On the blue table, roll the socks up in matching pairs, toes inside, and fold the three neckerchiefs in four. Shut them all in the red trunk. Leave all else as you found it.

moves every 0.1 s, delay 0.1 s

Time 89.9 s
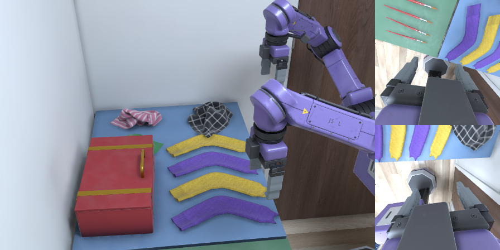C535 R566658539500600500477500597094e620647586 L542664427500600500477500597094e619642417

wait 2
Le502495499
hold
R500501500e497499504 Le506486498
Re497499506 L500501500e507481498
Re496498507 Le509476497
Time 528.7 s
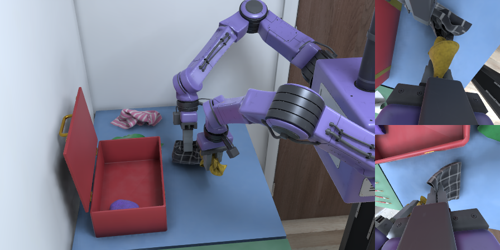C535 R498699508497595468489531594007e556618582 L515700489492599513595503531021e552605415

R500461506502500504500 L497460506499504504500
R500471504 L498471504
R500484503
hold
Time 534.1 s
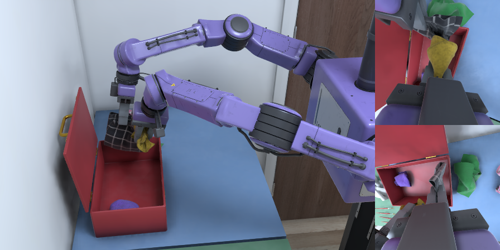C535 R447680511482596479486518597007e536623551 L464681491469592523595529513020e543624423

R499532499501500501500 L499531499500500498500
R499531499 L498530499500500498500
R499531498 L498531498
R498529499501501500500e495515498 L498530498500500498500
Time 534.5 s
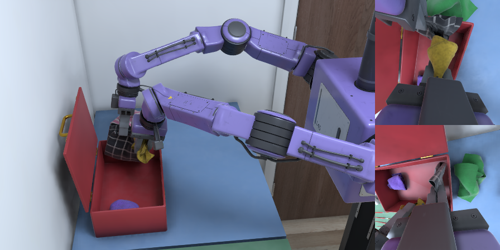C535 R447690510481596480486518597007e535626551 L463691491471593523596526513020e542629425

R499521499 L499521499
L500512500
R500504500
hold
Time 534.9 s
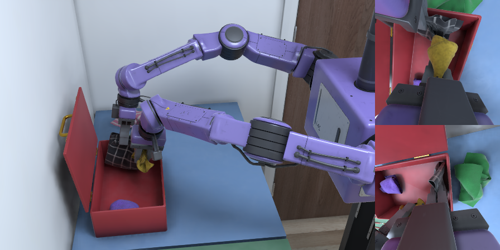C535 R446697510481596481487517598007e534629550 L462698491473593523596525513020e542632425

hold
hold
hold
hold
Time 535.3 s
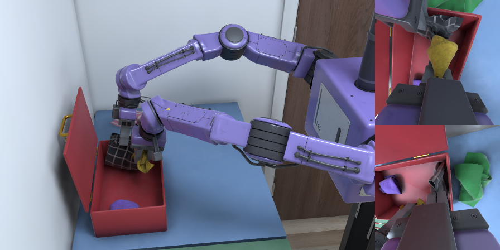C535 R446697510481596481487517598007e534629550 L462698491472593523596525513020e542632425

hold
hold
hold
hold
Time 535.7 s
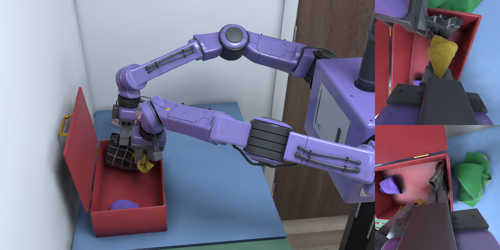C535 R446697510481596481487517598007e534629550 L463698491472593523596525513020e542632425

R501501494 L501501494500500499500
R502503487501500499500 L502503487501500498500
R502505482501500498500 L503504482
R502505479 L503505479501501497500
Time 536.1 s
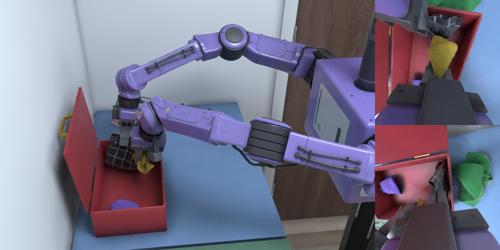C535 R447697509481596481487517598007e534629550 L463698489473594523596524513020e541632424

R502505479500500498500 L503504479500501497500
R503506480500500498500 L503505480500500496500
R502508480 L503507481500500496500
R502510480 L502509480500500496500e498506484
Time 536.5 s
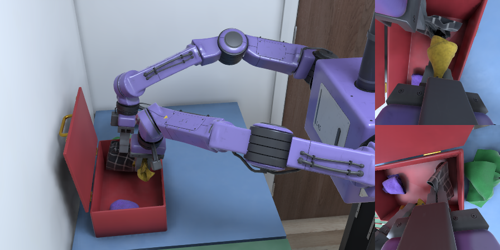C535 R447699503484597481487517598007e533631545 L464700483476594524597521513020e541631418

R501511480499499500500 L502511480500501496500
R501512480 L501511480500501496500
R500512480 L501511481500501496500
R500513481499500500500 L501511482500501496500
